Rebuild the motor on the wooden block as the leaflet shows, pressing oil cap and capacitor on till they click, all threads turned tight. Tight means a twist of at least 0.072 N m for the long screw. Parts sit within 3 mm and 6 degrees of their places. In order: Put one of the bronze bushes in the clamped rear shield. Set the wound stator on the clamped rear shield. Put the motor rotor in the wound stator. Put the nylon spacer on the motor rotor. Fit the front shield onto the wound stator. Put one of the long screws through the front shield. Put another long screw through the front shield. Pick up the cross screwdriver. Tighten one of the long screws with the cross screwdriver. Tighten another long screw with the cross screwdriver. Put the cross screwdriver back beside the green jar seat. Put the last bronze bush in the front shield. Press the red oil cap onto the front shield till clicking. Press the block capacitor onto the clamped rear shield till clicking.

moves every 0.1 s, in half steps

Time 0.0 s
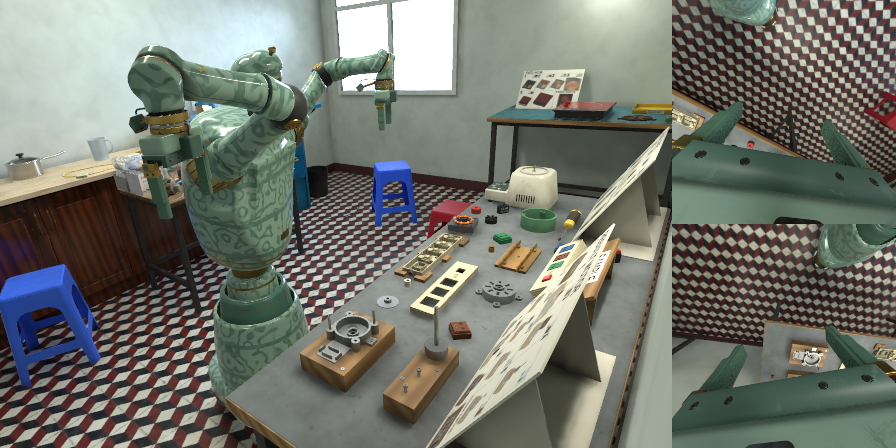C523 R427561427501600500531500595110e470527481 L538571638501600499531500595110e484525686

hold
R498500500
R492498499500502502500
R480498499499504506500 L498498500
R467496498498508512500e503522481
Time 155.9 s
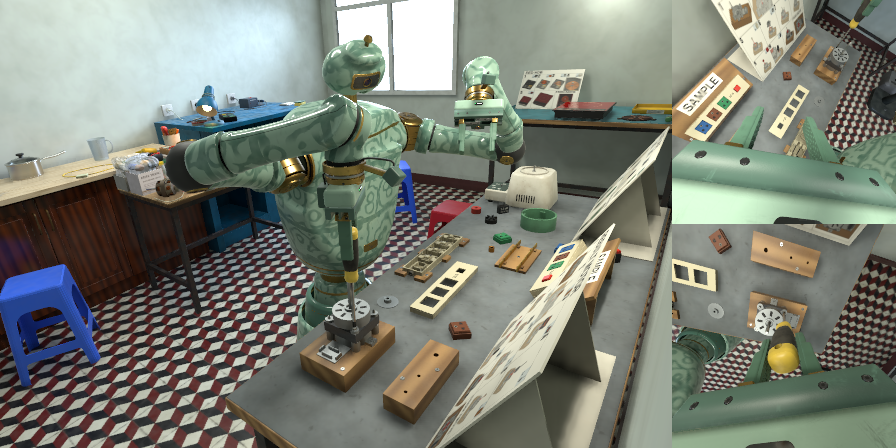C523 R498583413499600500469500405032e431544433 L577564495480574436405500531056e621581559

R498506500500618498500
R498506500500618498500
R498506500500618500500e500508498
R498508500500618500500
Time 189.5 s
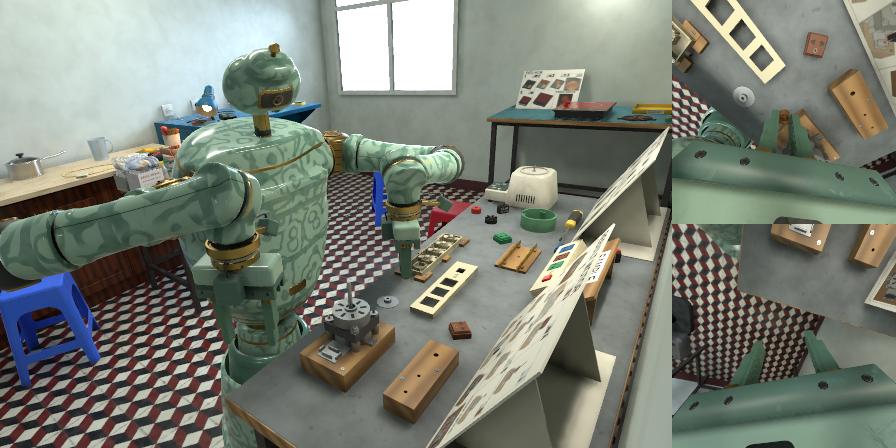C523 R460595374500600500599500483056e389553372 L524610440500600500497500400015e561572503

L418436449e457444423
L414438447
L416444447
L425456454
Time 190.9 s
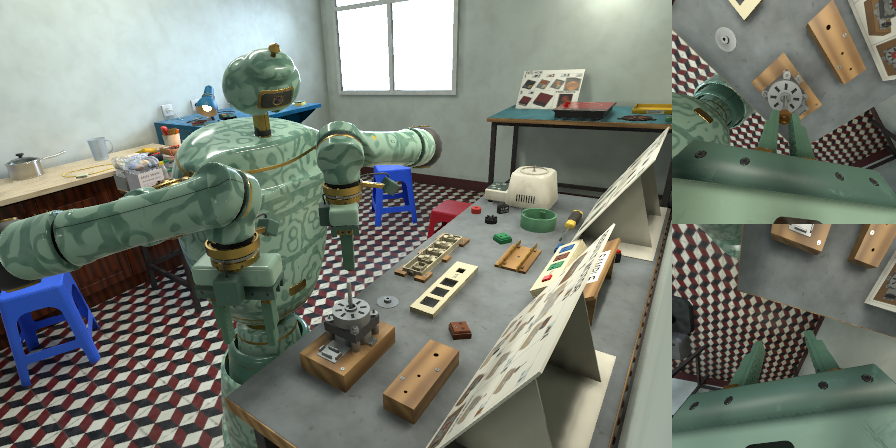C523 R460595374500600500599500483056e389553372 L497594424500600500497500400015e541555479

L498512498
L494526497
L494530499e499530494
L496526501498500498500
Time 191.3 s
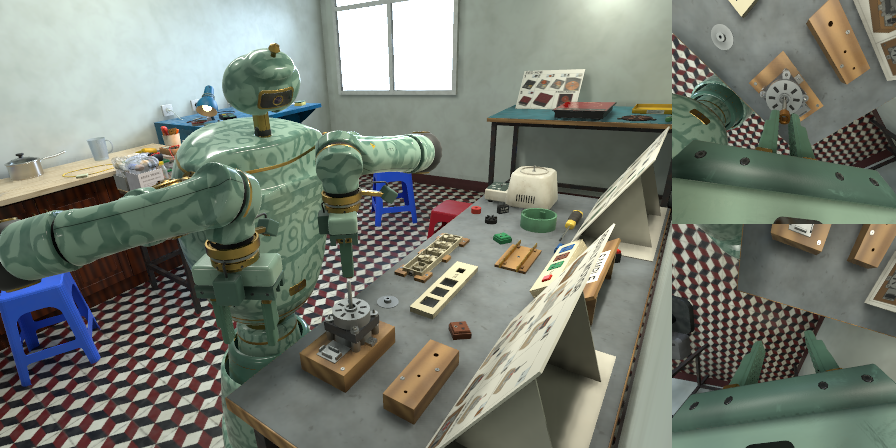C523 R460595374500600500599500483056e389553372 L497598423500600500497500400015e541559478

L498522500
L498520500
L498528500
L500538502
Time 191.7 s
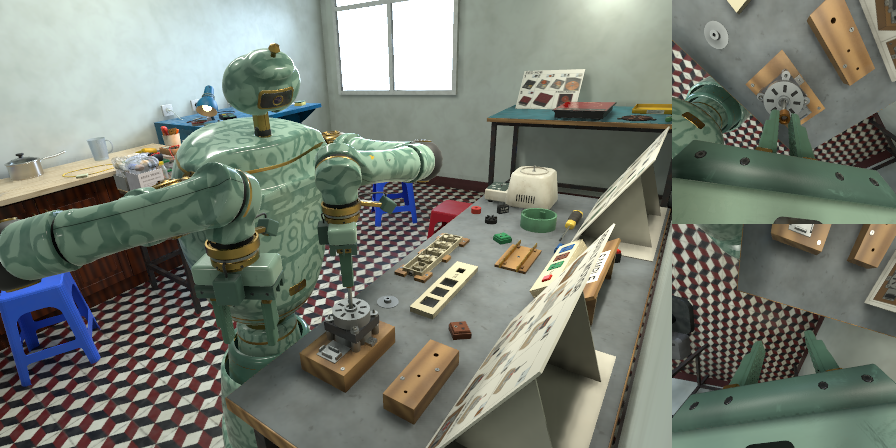C523 R460595374500600500599500483056e389553372 L496604423501600499497499400015e541563478

L500542502
L498542502
L498538500
L498530500
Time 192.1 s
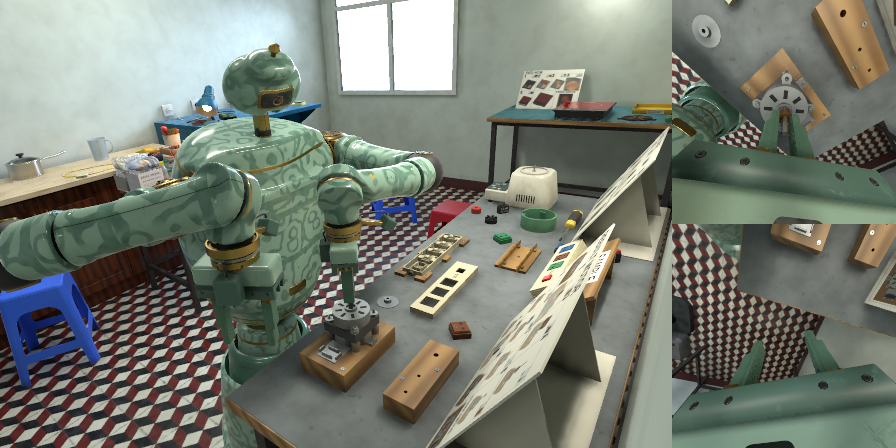C523 R460595374500600500599500483056e389553372 L496613423500600499497499400015e542570478

L500520502
L500512502
L500506500
hold
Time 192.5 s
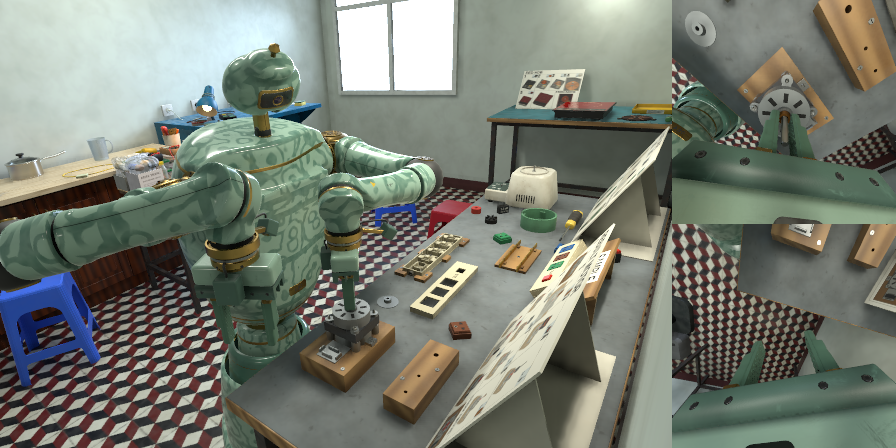C523 R460595374500600500599500483056e389553372 L496616423500600499497499400015e542572478

hold
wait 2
L500502500500500500515
hold
hold
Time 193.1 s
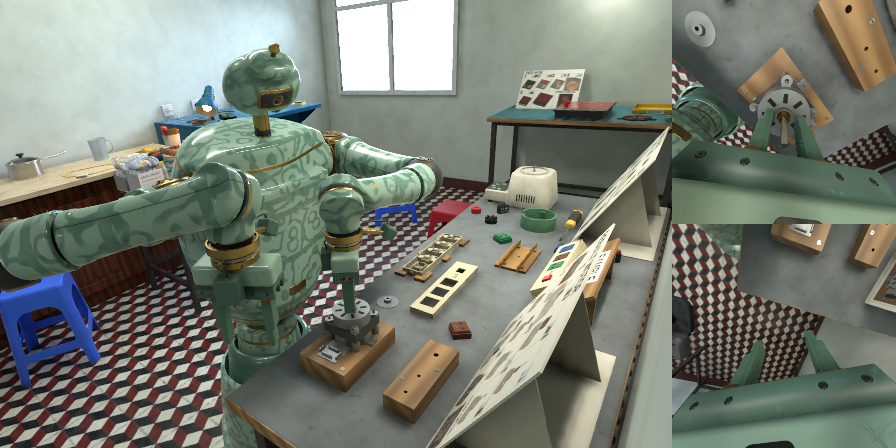C523 R460595374500600500599500483056e389553372 L497616423500600500497500400030e542572478

L498498502
hold
hold
L500488500e498498498
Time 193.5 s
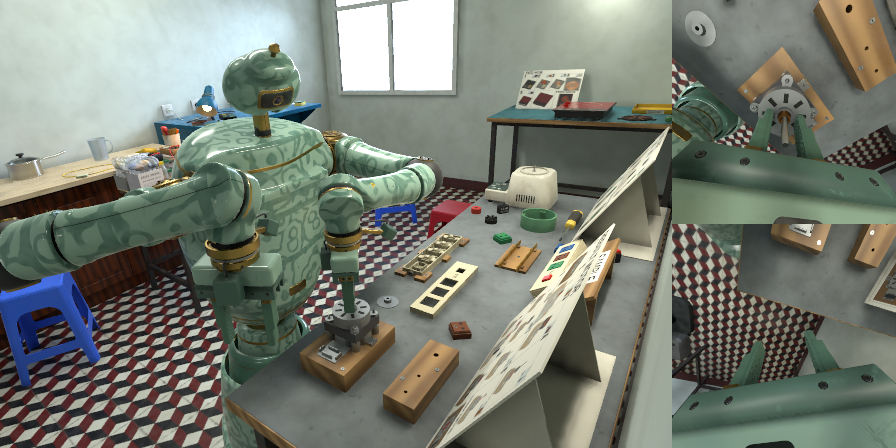C523 R460595374500600500599500483056e389553372 L496616423500600499497499400030e542572478

L500468500e500482498
L500442502e500456498
L501414504e498432498
L515418524500498500500
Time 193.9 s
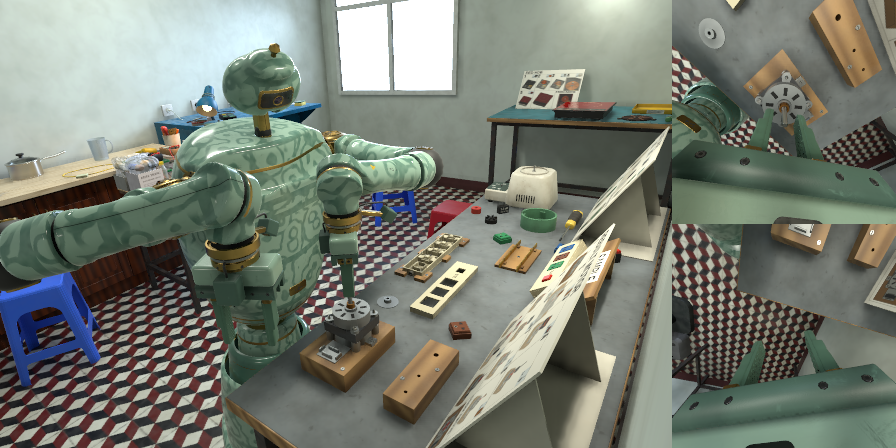C523 R460595374500600500599500483056e389553372 L497604423501600499497499400030e542564478

L541456563
L564492594500496500500
L574510607502494502500e578510598
L572518609502494502500e571520605
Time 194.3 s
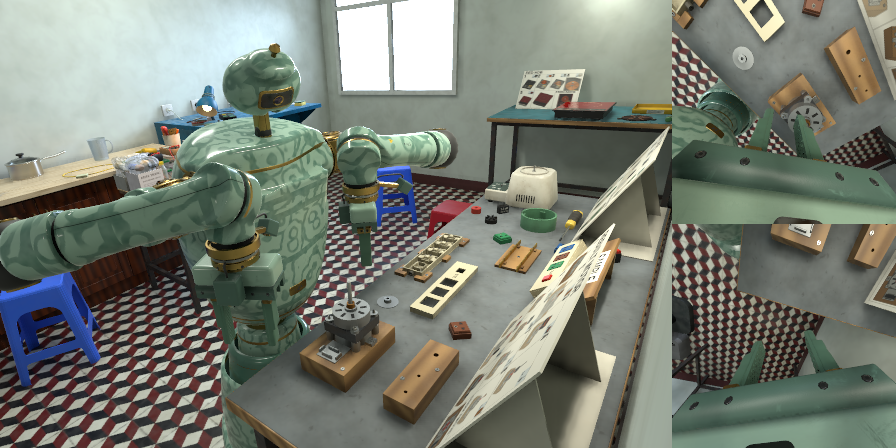C523 R460595374500600500599500483056e389553372 L508600440500600499500499400030e555560493

L572520609502496500500e562522612
L572522609502496500500
L572522609504496499500
L572522609504494499500
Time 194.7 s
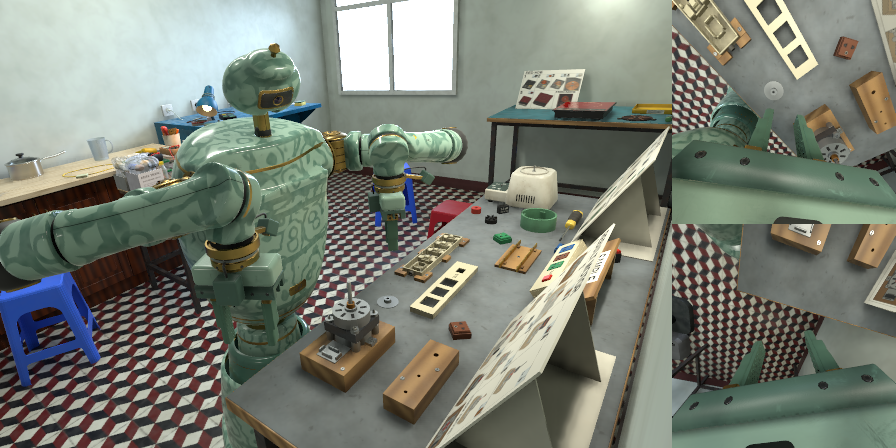C523 R460595374500600500599500483056e389553372 L523604462500600499503498400030e567565519

L572520609502494500500e518526641
L572522611502496502500e502530643
L572522611502496500500e488526647
L570522609502496500500
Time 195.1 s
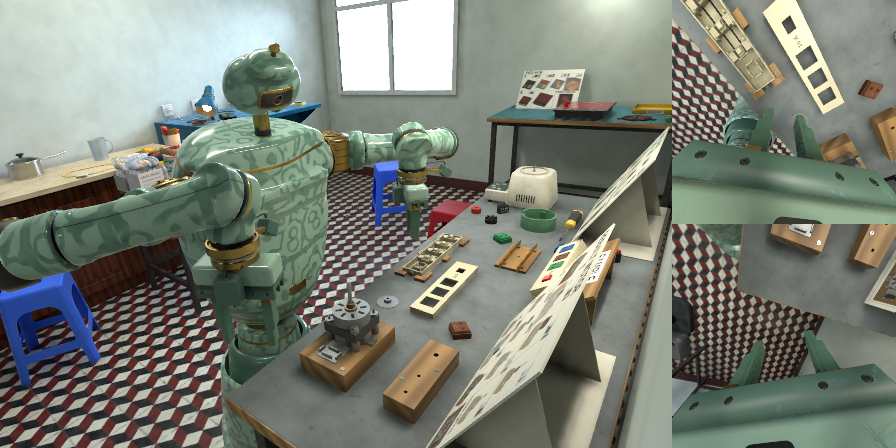C523 R460595374500600500599500483056e389553372 L539608485500600498506498400030e568570550

L570522609504494499500
L572522609
L572522611502496500500
L572522611502494500500
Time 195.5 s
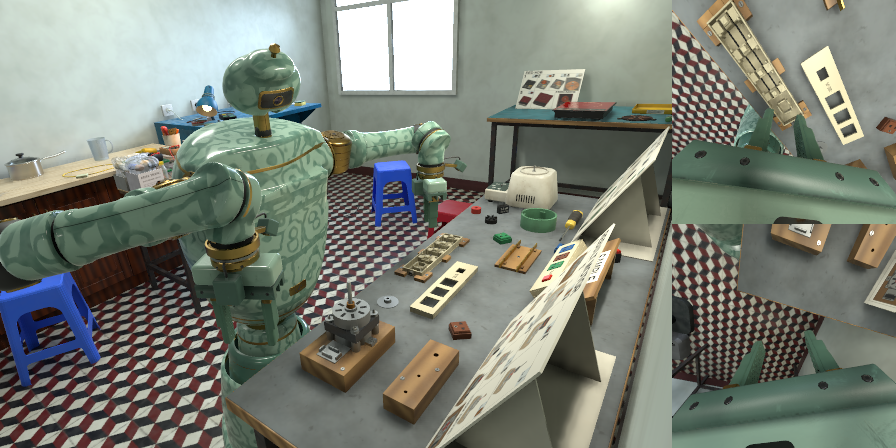C523 R460595374500600500599500483056e389553372 L554613507500600499510499400030e557571579

L572520611
L570520609502496500500
L570520609502494500500
L572520609
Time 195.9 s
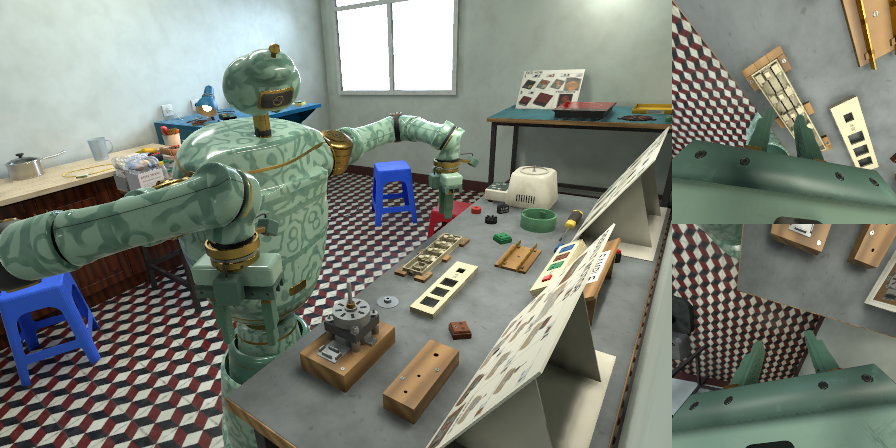C523 R460595374500600500599500483056e389553372 L569617530499600499514500401030e542564597

L572520607502496498500
L570520607502494498500
L570520607e471498520
L572520607500496500500
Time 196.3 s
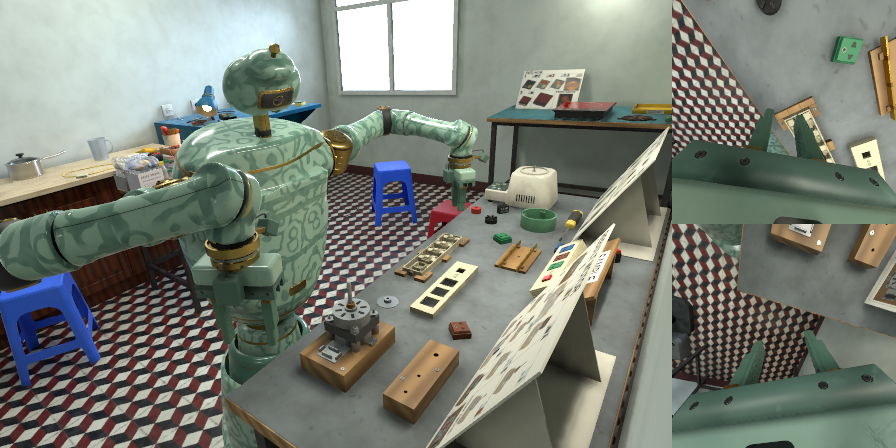C523 R460595374500600500599500483056e389553372 L584621553500600500517500401030e533561603

L572520607500494500500
L570522607
L569522605502496498500
L566524600502496498500
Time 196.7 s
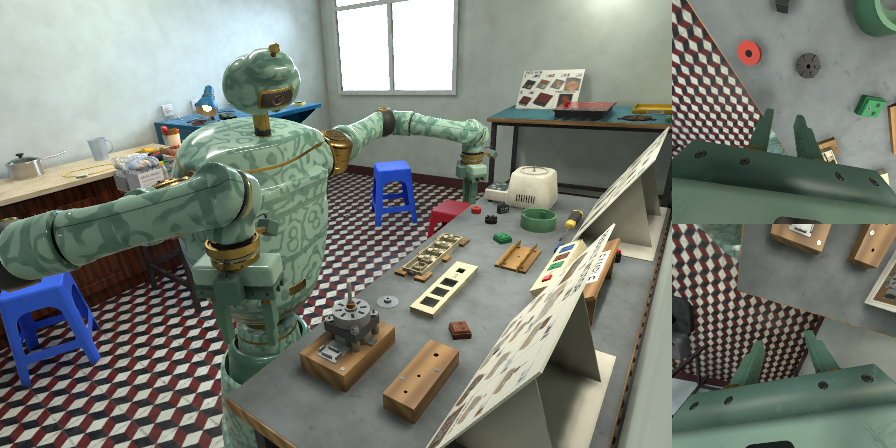C523 R460595374500600500599500483056e389553372 L600626575500600499520499402030e534562603

L561524588502496498500
L548522570502496500500
L533516546
L517510524
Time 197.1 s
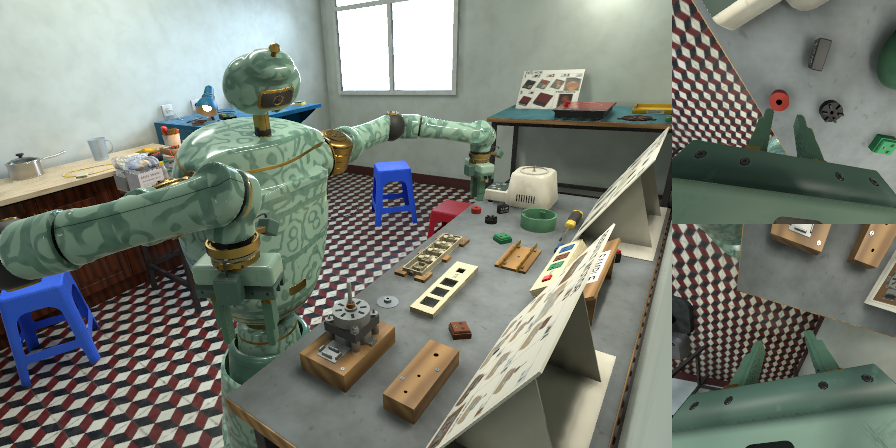C523 R460595374500600500599500483056e389553372 L610630590499600499523499403030e539565599

hold
L500500502
hold
hold
hold
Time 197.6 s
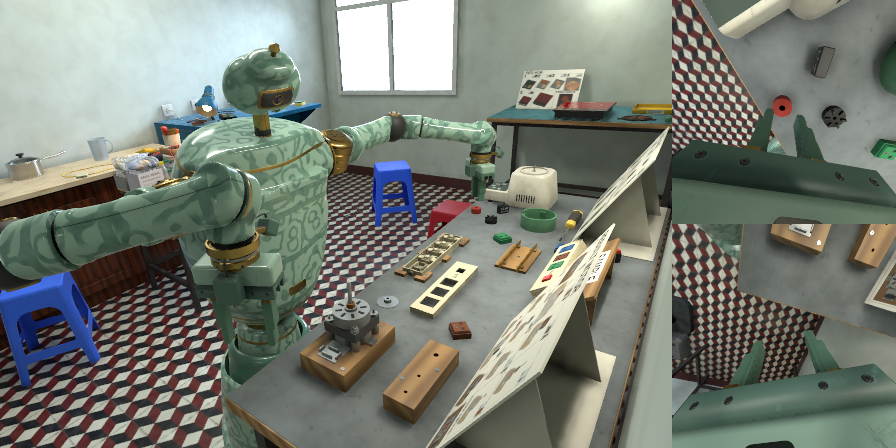C523 R460595374500600500599500483056e389553372 L611631592500600500523500403030e540565598

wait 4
L500500498
hold
hold
hold
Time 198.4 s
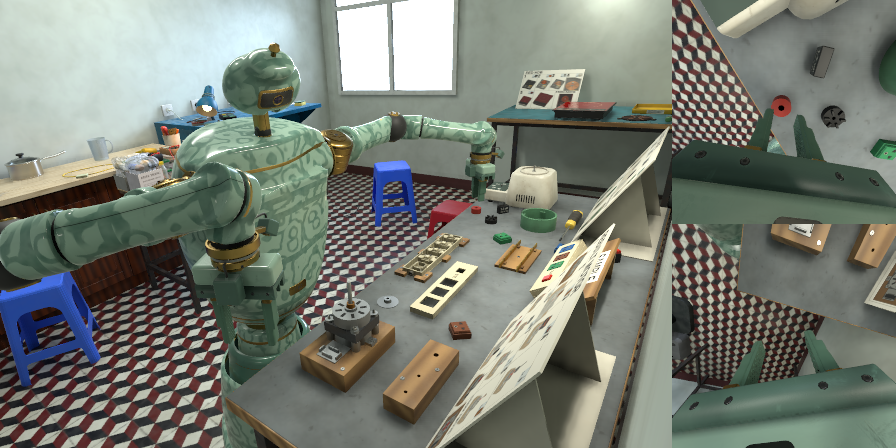C523 R460595374500600500599500483056e389553372 L611631591500600500523500403030e540565598

L498516502500500498516
L496532503
L497542505500500500500
L496544503
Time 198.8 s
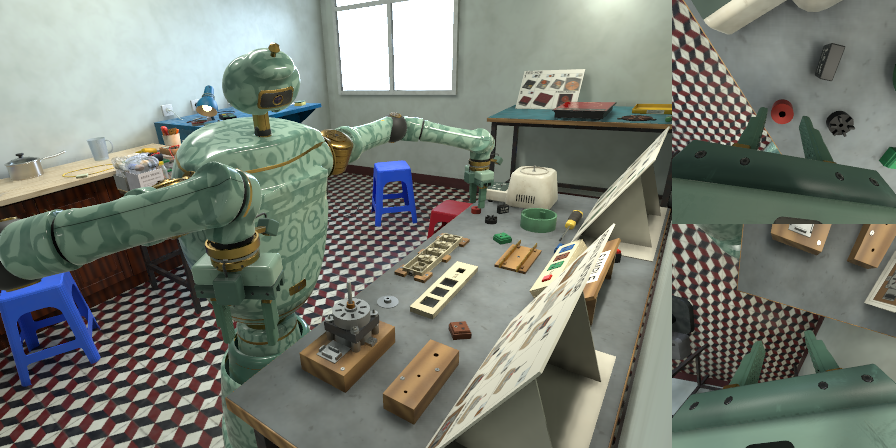C523 R460595374500600500599500483056e389553372 L611638592500600500523500403046e540566598

L498534502
L498522500
hold
hold
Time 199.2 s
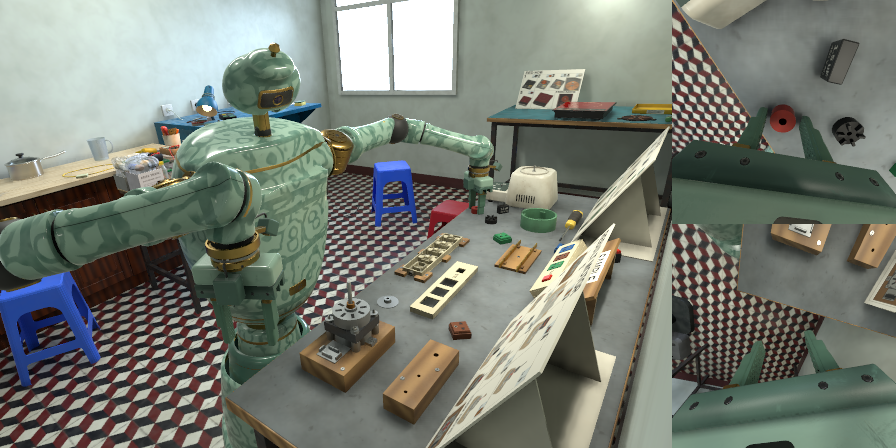C523 R460595374500600500599500483056e389553372 L611642592500600500523500403046e541567597

L500498500
hold
L500500500500500500460
L500500500500500500460
L500498500500500500460
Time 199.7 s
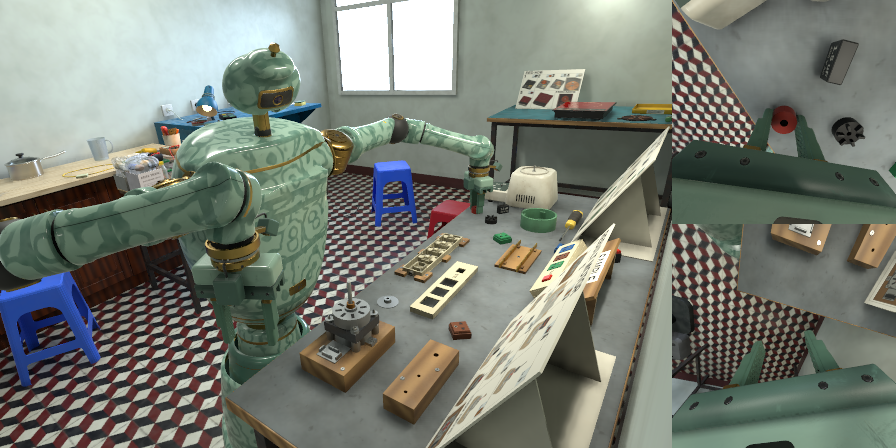C523 R460595374500600500599500483056e389553372 L611642592500600500523500403032e541567597

L500498500500500500490
L498498500500500500490
L498500500500500500490
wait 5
L500482500
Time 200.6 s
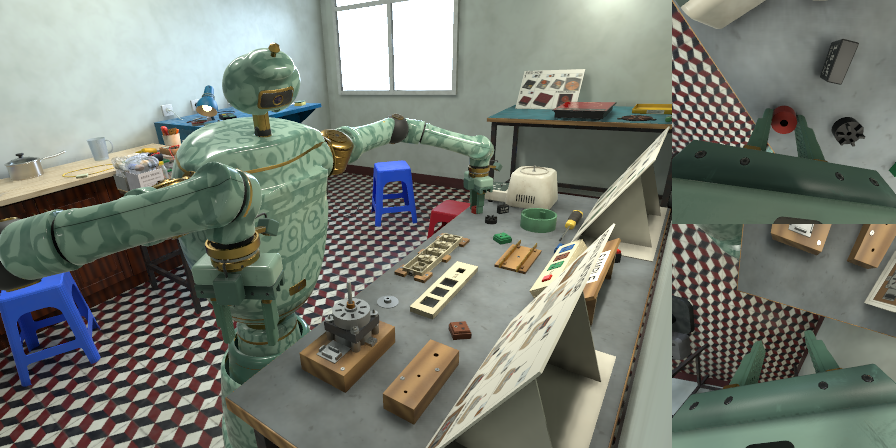C523 R460595374500600500599500483056e389553372 L611642592500600500523500403032e541567597

L498464498
L488446484
L475436463
L455436436e463484525
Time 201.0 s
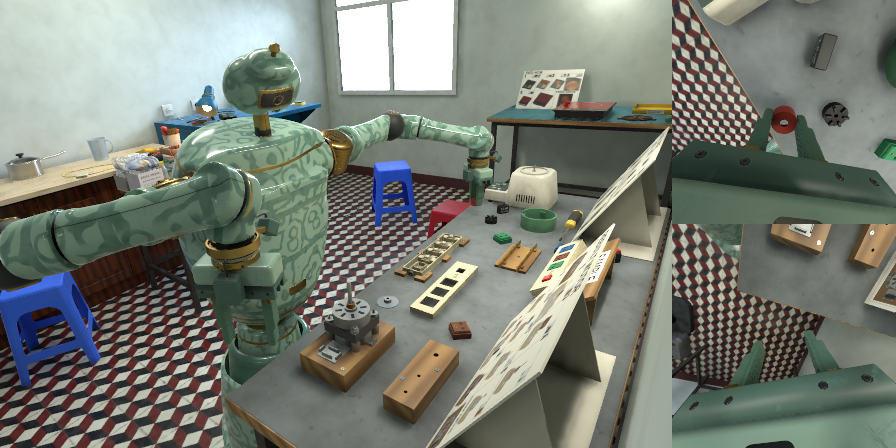C523 R460595374500600500599500483056e389553372 L608632588501600500523500403032e538564600

L440444416
L432458402
L427470397498500502500
L427478395
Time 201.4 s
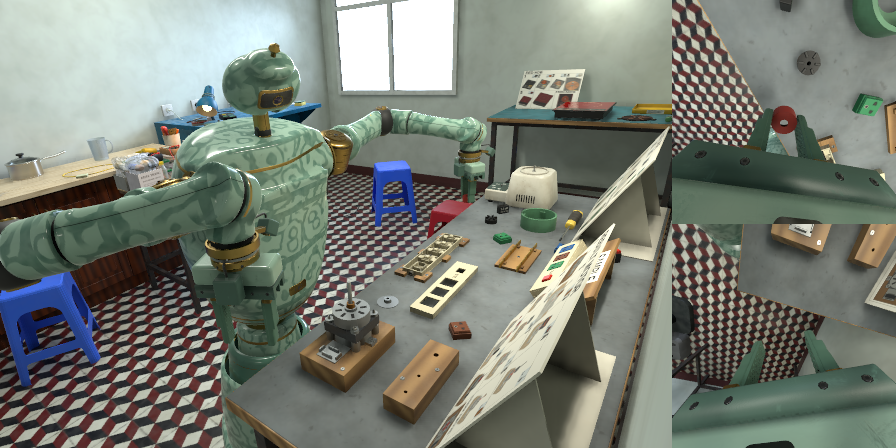C523 R460595374500600500599500483056e389553372 L594622569501600500523500403032e531560604

L426480393
L426480393
L425480393e522510487
L425480393e533516479
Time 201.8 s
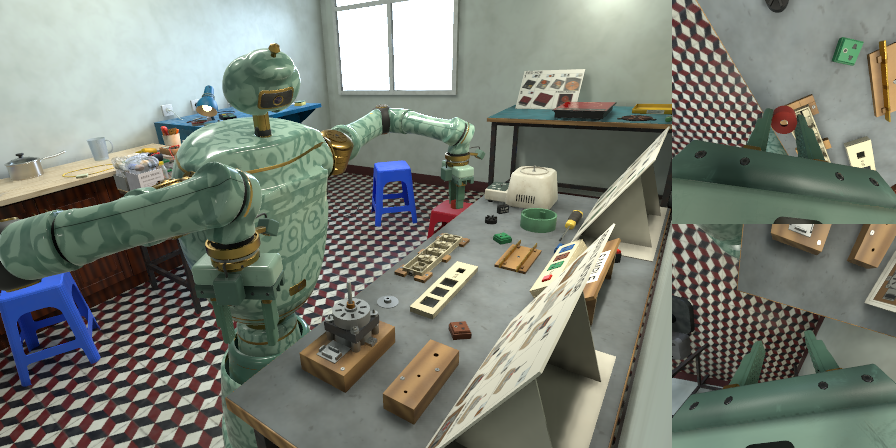C523 R460595374500600500599500483056e389553372 L581619549501600500523500403032e533560603

L426480393498500500500e544524472
L425482393
L426480393
L426480393
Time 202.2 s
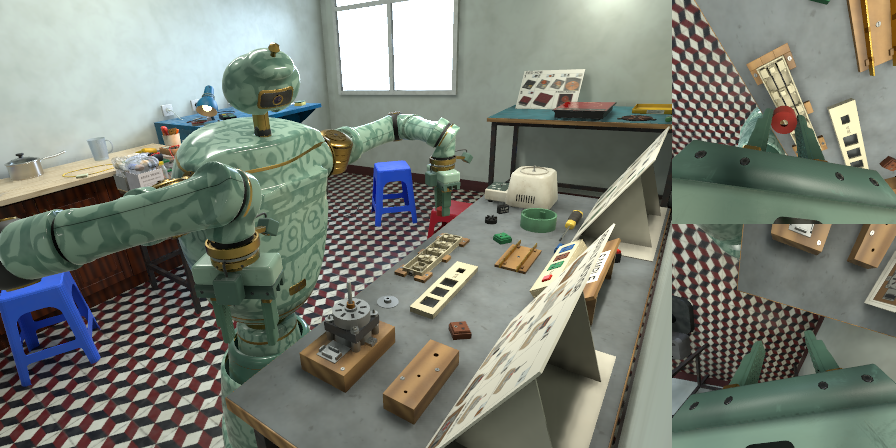C523 R460595374500600500599500483056e389553372 L563614525501600500523500403032e545565594

L426480393
L425480393
L425480393
L425480393
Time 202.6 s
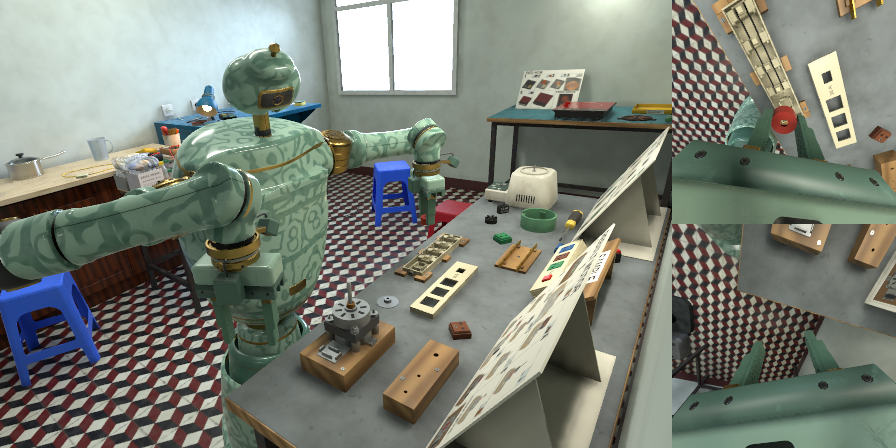C523 R460595374500600500599500483056e389553372 L548610502501600500523500403032e561573571

L427478395
L427478395
L427480395
L425480395
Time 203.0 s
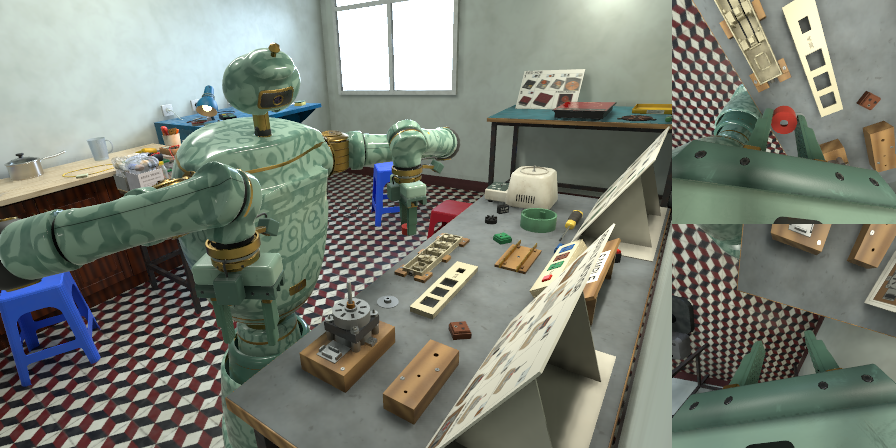C523 R460595374500600500599500483056e389553372 L532605480501600501522501403032e569569539

L425480395
L427480395e475480364
L427480395496498501500e464482374
L427480395e453482381
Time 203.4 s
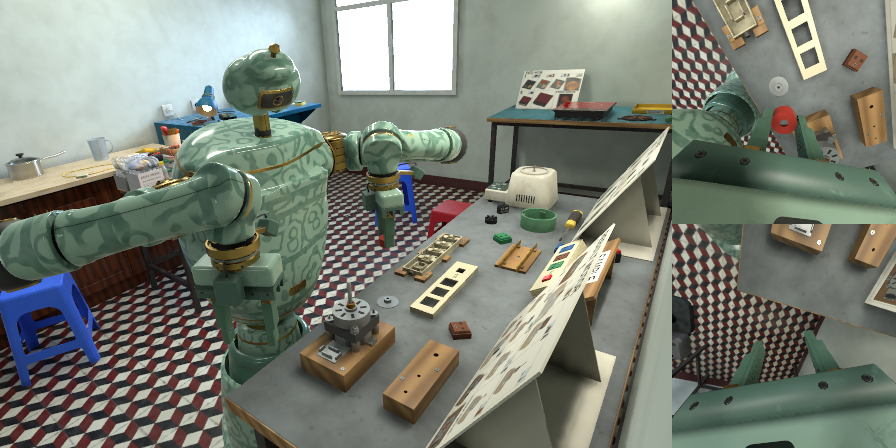C523 R460595374500600500599500483056e389553372 L517601458501600501523501403032e564563510

L427480395e442482387
L427480395e432484392
L429480397e428486403
L434482404e426488415
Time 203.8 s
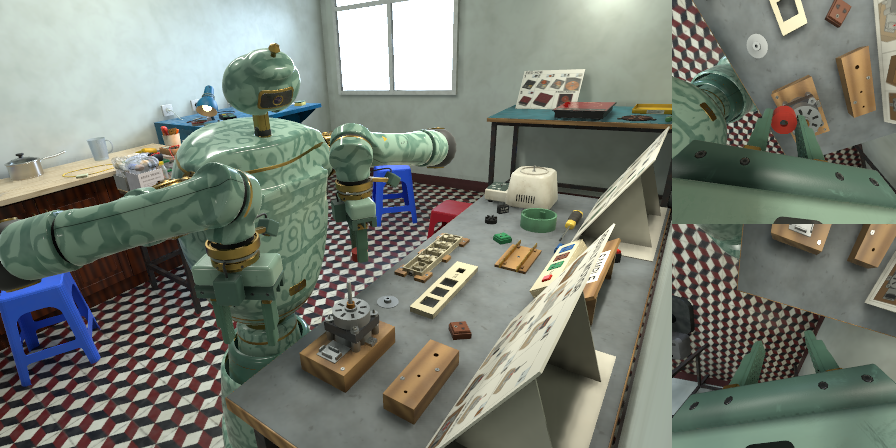C523 R460595374500600500599500483056e389553372 L501597436501600501523501403032e549558487

L444484417e430492431
L459488439
L474492461
L487496482
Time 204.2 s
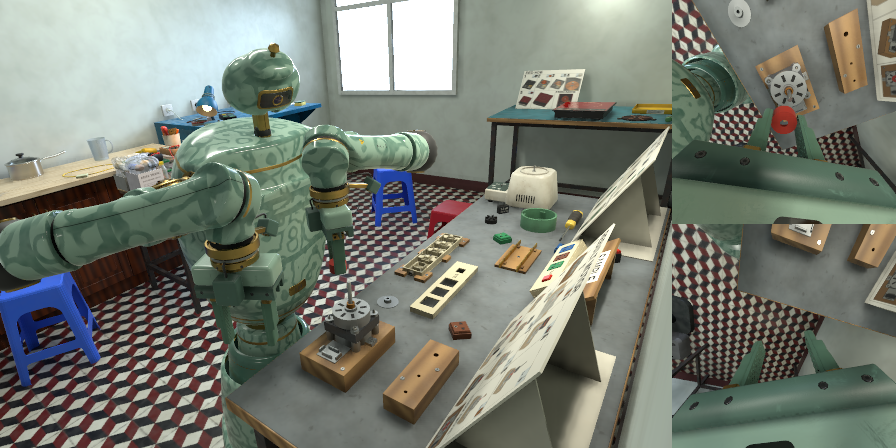C523 R460595374500600500599500483056e389553372 L492594423501600500523500403032e538556476

L497498492
hold
hold
L500498502
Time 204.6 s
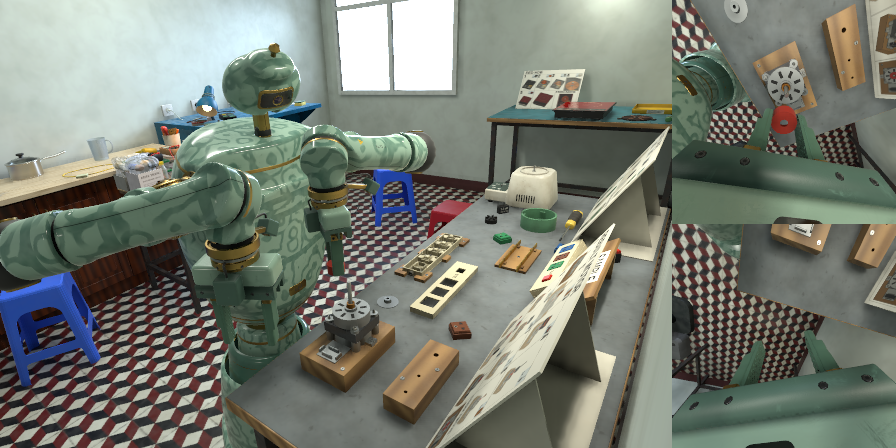C523 R460595374500600500599500483056e389553372 L491594422500600500523500403032e537556475

hold
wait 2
L515512504
L529524508
L527530508500500502500
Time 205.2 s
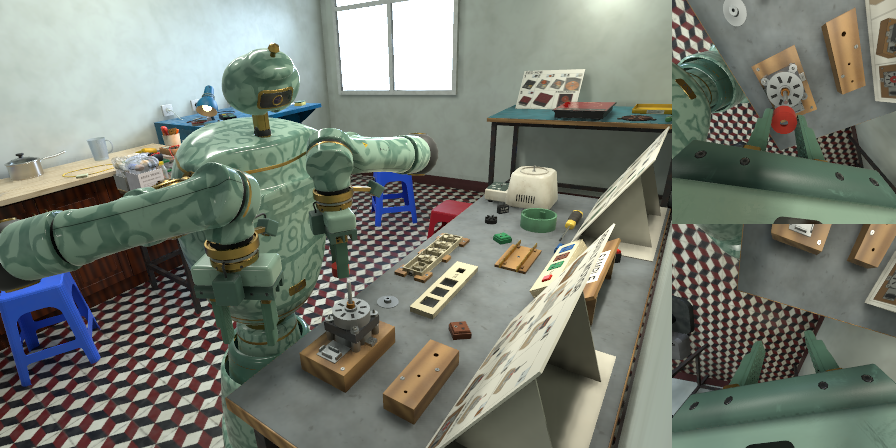C523 R460595374500600500599500483056e389553372 L494597423500600500523499403032e539559477

L517526506
L506520503
L502518502
L500526502
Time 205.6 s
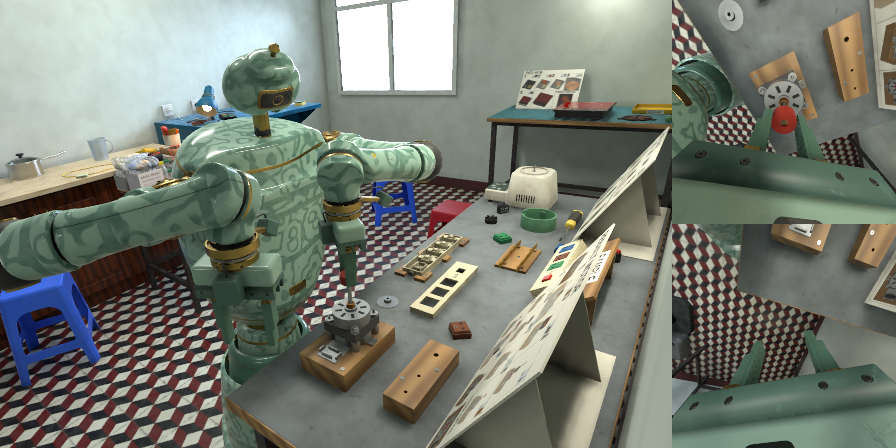C523 R460595374500600500599500483056e389553372 L497602423499600500523500403032e541563478

L498536500
L498544500e500544500
L498548502
L500544502
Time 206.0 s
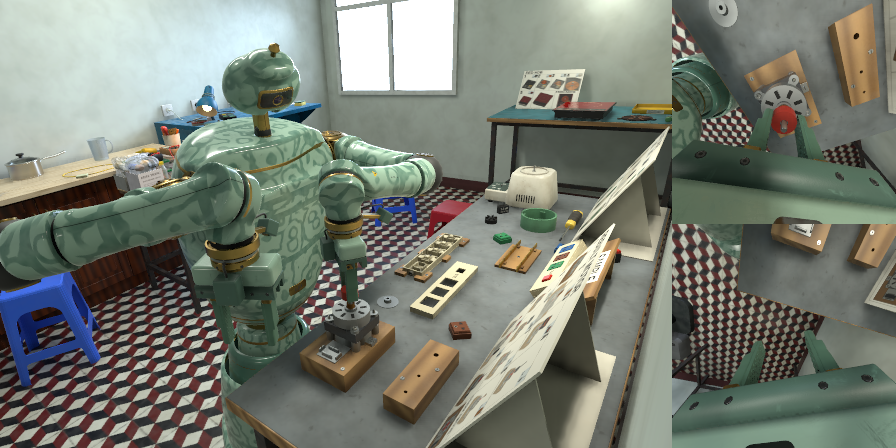C523 R460595374500600500599500483056e389553372 L497611423499600500523500403032e542571478

L500534502
L498524500
L498516500
L498512500
